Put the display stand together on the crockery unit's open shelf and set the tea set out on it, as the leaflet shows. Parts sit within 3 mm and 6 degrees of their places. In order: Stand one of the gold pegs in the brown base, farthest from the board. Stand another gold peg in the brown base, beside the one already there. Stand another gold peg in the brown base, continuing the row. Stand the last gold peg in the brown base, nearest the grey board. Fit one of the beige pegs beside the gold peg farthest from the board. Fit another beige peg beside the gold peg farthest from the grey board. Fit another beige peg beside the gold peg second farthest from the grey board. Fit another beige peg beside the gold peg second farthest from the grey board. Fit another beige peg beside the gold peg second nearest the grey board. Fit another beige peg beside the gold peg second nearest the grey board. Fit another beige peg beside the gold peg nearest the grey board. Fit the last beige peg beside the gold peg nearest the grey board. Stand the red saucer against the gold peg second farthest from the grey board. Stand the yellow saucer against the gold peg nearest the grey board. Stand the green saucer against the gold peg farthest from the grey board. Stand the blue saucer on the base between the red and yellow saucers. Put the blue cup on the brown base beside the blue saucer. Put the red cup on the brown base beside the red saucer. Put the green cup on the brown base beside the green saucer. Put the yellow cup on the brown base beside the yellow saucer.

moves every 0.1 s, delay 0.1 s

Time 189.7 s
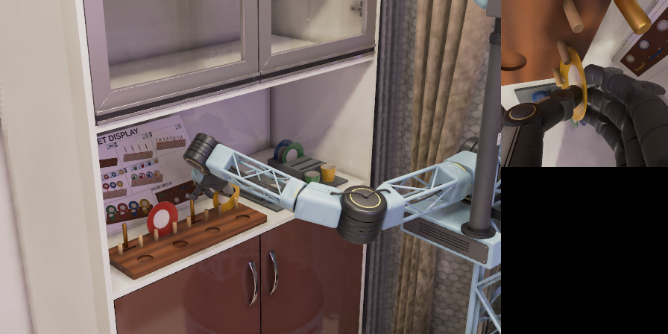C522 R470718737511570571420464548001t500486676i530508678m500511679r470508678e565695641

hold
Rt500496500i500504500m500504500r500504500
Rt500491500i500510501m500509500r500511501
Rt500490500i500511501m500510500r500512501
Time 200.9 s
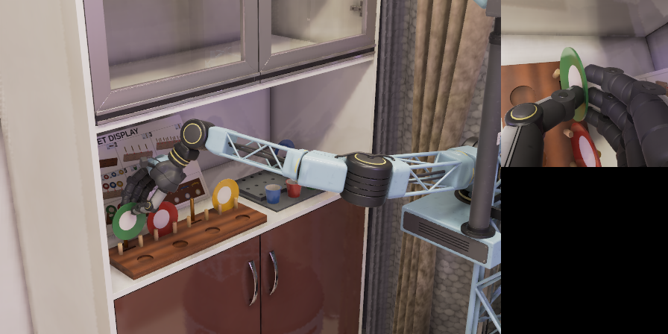C522 R415707683433574497457464583000t500489675i530507677m500510678r470508677e567671641

hold
hold
R500499500
R499501501
R498502502
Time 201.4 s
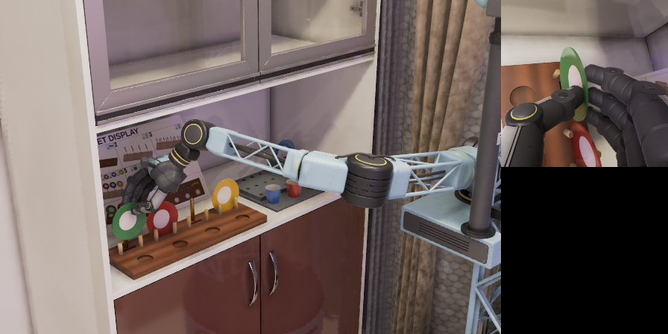C522 R414707684432573497457463583000t500489675i530507677m500510678r470508677e567671641

R497503502
R497504502501500501500
R498505502
R499505500
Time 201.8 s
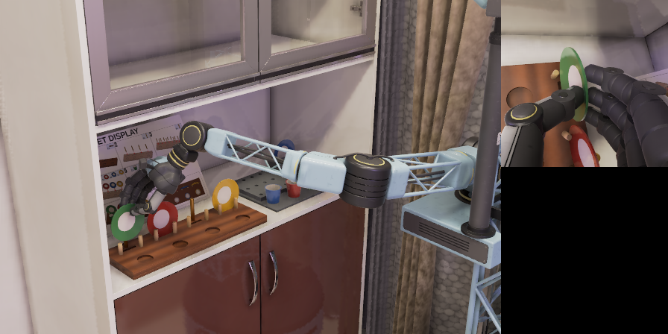C522 R413709685432573498457462582000t500489675i530507677m500510678r470508677e566672641

R500504500
R501505500
R501505500
R500505500
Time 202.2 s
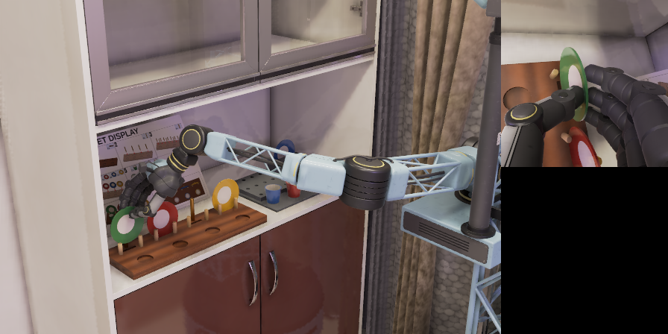C522 R413711685432573498457462582000t500489675i530507677m500510678r470508677e566673641

R500505501e499506500
R500505501
R501505500
R501505500
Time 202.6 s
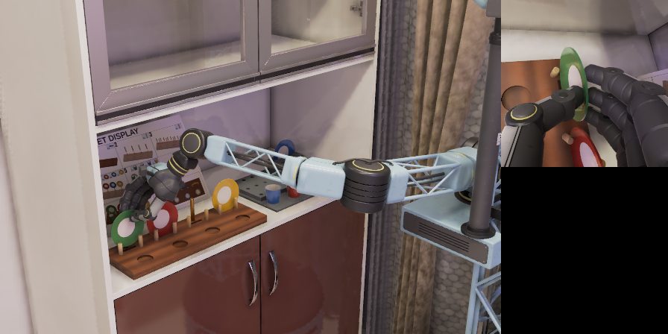C522 R413714685432573498457462582000t500489675i530507677m500510678r470508677e566675641

R501506500
R500506500
R501505500
R501505500
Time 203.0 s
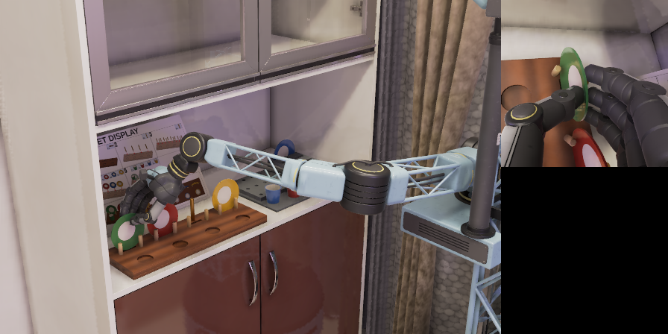C522 R413716685432573498457462582000t500489675i530507677m500510678r470508677e566676640

R501504500
hold
R500499500
hold
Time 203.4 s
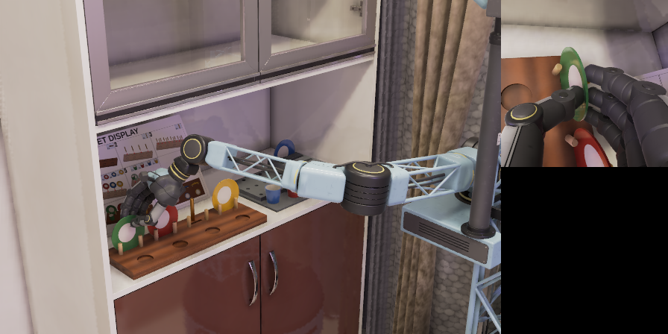C522 R413717685431573498458462582000t500489675i530507677m500510678r470508677e566676640

hold
hold
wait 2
Rt500511495i500495497m500491496r500496498
Rt500501500i500499500m500499500r500499500
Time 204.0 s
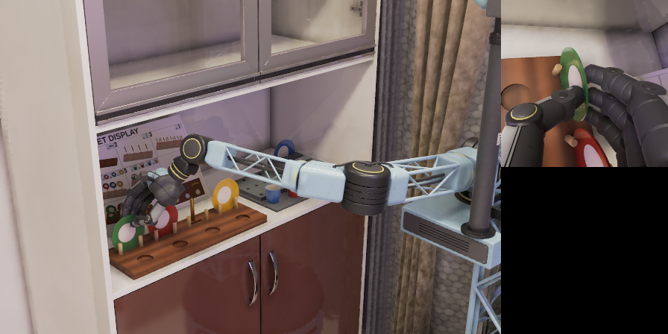C522 R413717685432573498457462582000t500489675i530507677m500510678r470508677e566676640

Rt500499500i500501500m500501500r500501500
hold
Rt500500499i500501500m500501500r500501500
Rt500499500i500501500r500501500
R500500500t500496500i500505500m500504500r500505500
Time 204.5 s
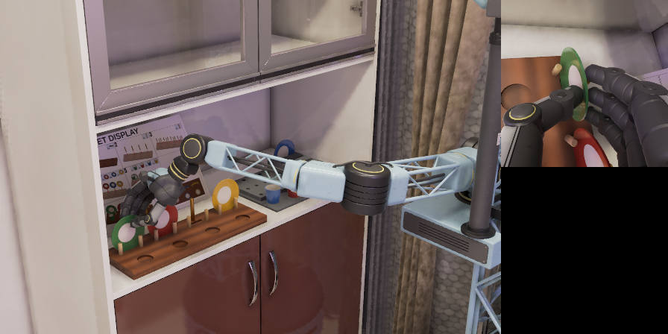C522 R413717685432573498457462582002t500487675i530509678m500512679r470510678e566676640

Rt500490500i500510500m500509499r500509500
Rt500490500i500510500r500509500
Rt500493500
Rt500497500m500502500
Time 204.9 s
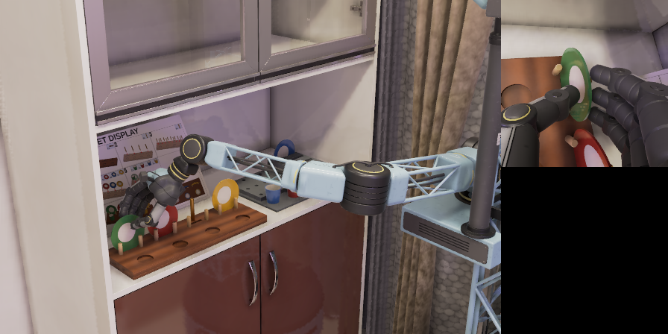C522 R413717685432573498457462582017t500479676i530518678m500520678r470518678e566676640

hold
R502497500r500501500
R506493500
R510489500
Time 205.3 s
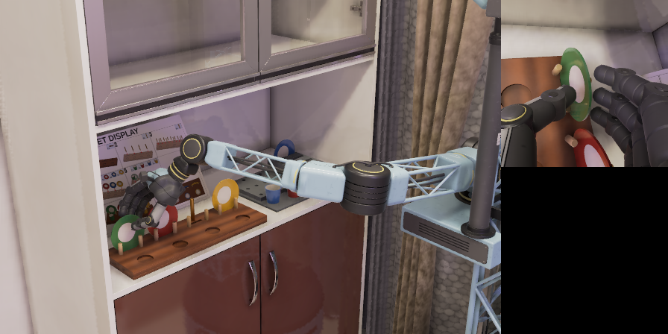C522 R413716685432573498457462582020t500477676i530520678m500521678r470520678e567675639

R512487501i500501500
R512487502501500499500
R511488500503501498500
R510489499506501497500
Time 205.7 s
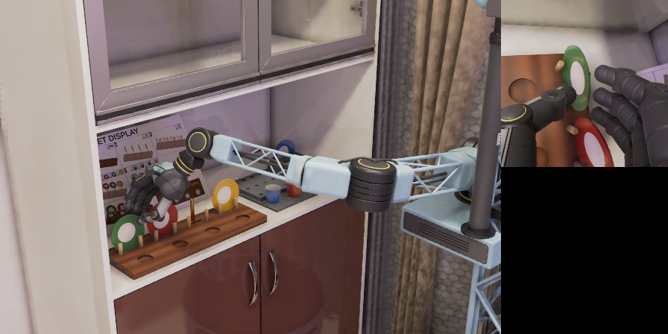C522 R418711685432573499457462582020t500477676i530521678m500521678r470520678e570672636

R509492499508501495500e502505496
R508494501510502494500
R508496502511502493500
R510496504512502493500
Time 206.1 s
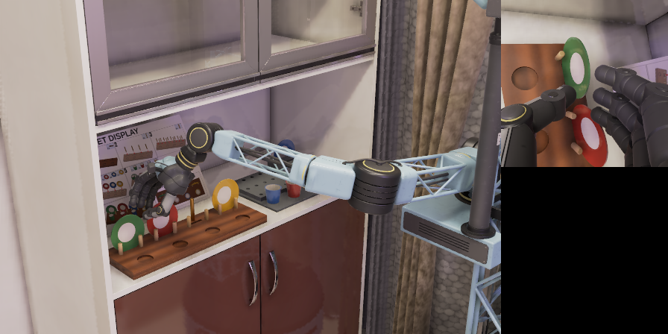C522 R422709685437577510456455578020t500477676i530521678m500521678r470520678e571674635

R511496507512502493500
R514497509512502492500
R517497513513502491500e499512499
R521498519513503490500
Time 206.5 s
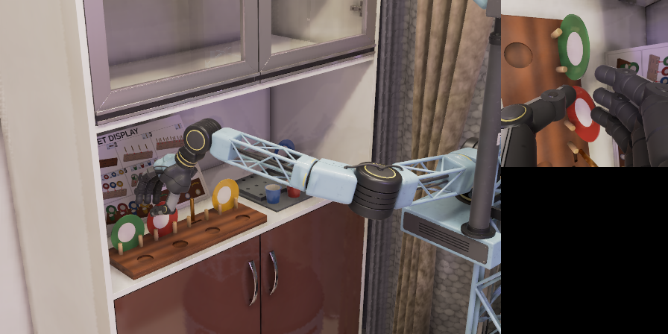C522 R427707688447581525452447570020t500477676i530521678m500521678r470520678e571677634

R526499527514503489500
R531499533513503488500e500511499
R534499537512503488500e501510498
R534500539511503489500e502510497
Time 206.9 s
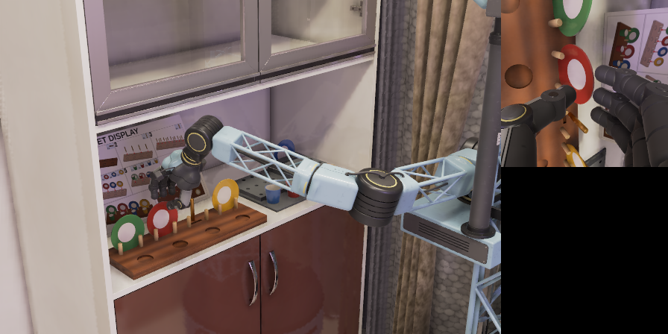C522 R441707702463582544445442560020t500477676i530521678m500521678r470520678e572682633

R534500539509503490500e501509498
R534502538508503490500e500509499
R532501538507502491500e499508500
R532500538506502492500e501508499
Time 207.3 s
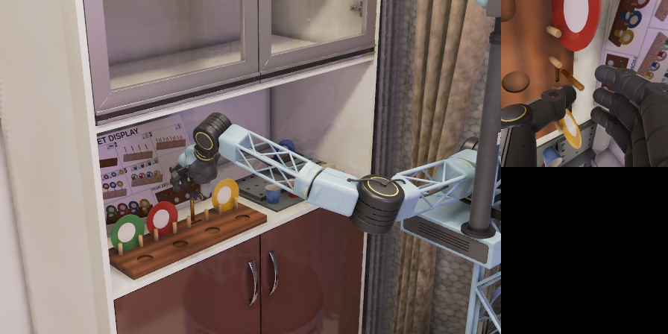C522 R455707718475580555439443555020t500477676i530521678m500521678r470520678e572685631

R532500538506502492500e500509500
R533500539505502492500e499507501
R534501540505502493500e500507500
R534501540504502493500e498505502
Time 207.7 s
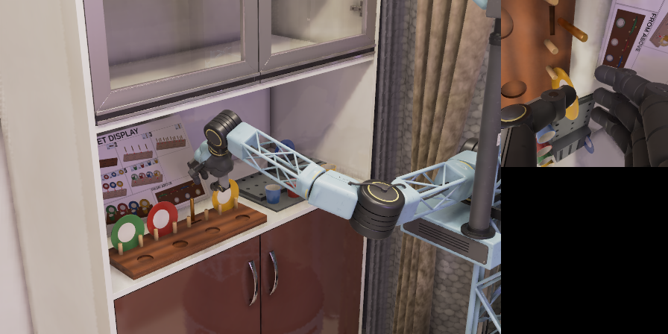C522 R467707732483578560435445553020t500477676i530521678m500521678r470520678e572688631

R533501538504501493500e498505502
R533500539504501494500e497504503
R534500540503501494500e496505504
R535500541503501493500e494502505
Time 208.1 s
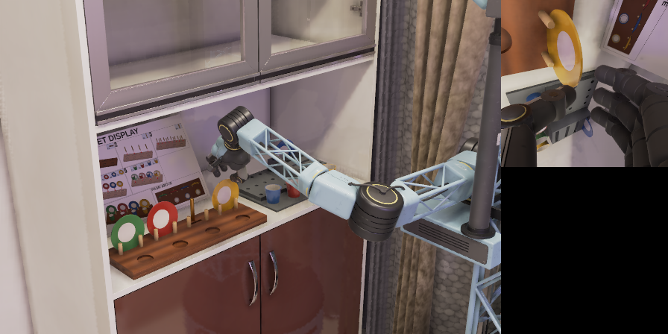C522 R483707751491576565431449551020t500477676i530521678m500521678r470520678e572689632

R535500543503501493500e494502507
R535500543503500494500e492503509
R534499544502500494500e492498510
R533501545502501494500e489498514
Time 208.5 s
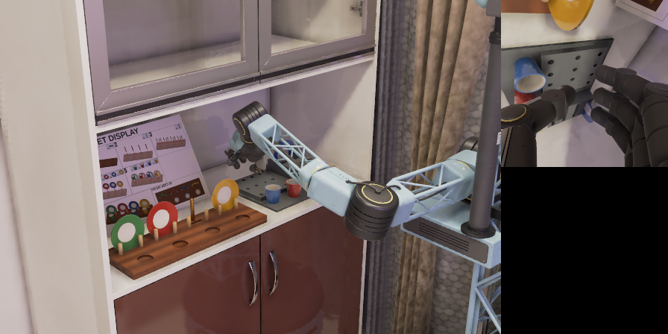C522 R496707767497574567427453549020t500477676i530521678m500521678r470520678e569689636

R531500547502501495500e487499517
R529500548502500495500e486498519
R527502549501500495500e484496523
R523503550501500495500e482494528
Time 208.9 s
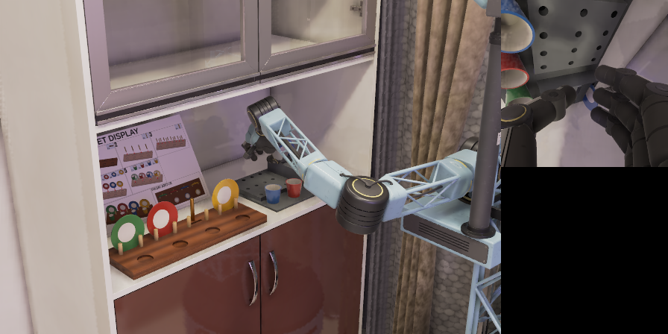C522 R511707789504573568423458548020t500477676i530521678m500521678r470520678e563687644

R519503552501501495500e480495533
R515503553501501495500e479497537
R511505554501500496500e479499540
R507508552500500496500e481499540
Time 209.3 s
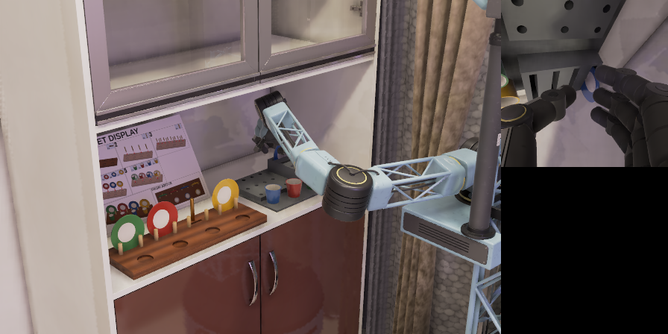C522 R517709809509572569421463549020t500477676i530521678m500521678r470520678e554685660

R504508547500500497500e483499540
R501509538500500498500e487502533
R501509527501500499500
R501507516
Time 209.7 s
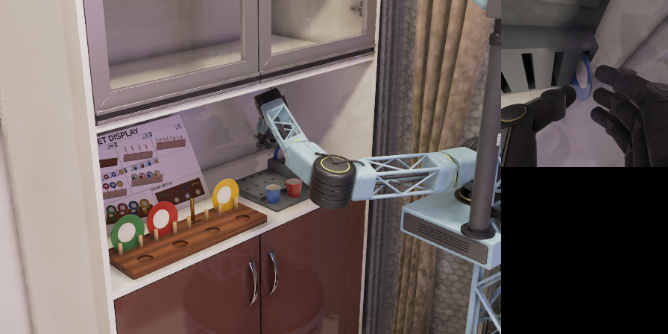C522 R518712827512572568420467549020t500477676i530521678m500521678r470520678e548686674

hold
hold
R500500499
hold
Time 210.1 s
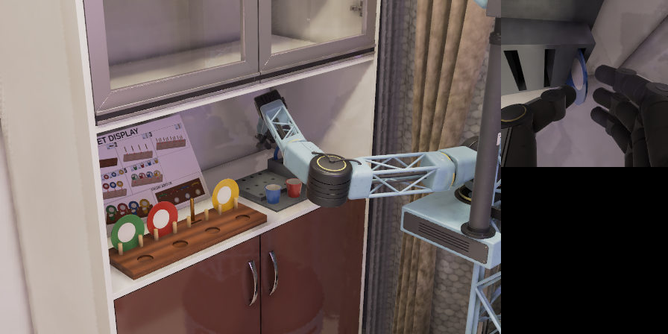C522 R519714830512571569419467549020t500477676i530521678m500521678r470520678e548686675

R500503502
R501506506
R502510510
R502512512
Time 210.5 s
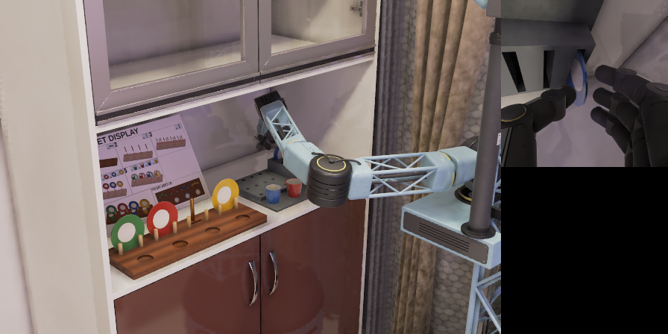C522 R519716832512571569419467549020t500477676i530521678m500521678r470520678e547687676

R502511511t500502500i500498500m500498500r500498500
R502508508t500504499r500499500e498506506
R502505505t500501500i500500501m500500501r500500501
Rt500501500i500499500m500499500r500499500
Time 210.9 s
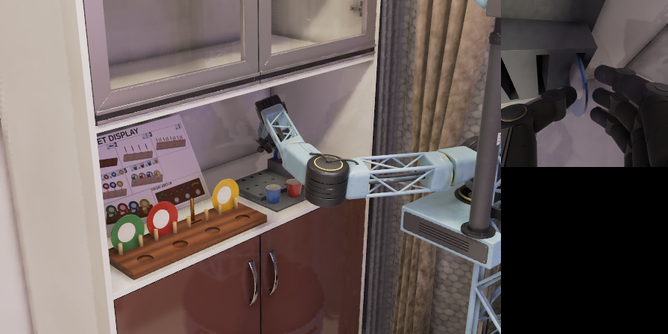C522 R520720836513571569419467549017t500479675i530519678m500520678r470519678e546689679

Rt500508498i500496499m500496499r500496499
Rt500501501i500497500m500497500r500497500
Rt500503501i500495500m500495500r500496500
R500500500t500502501r500496500
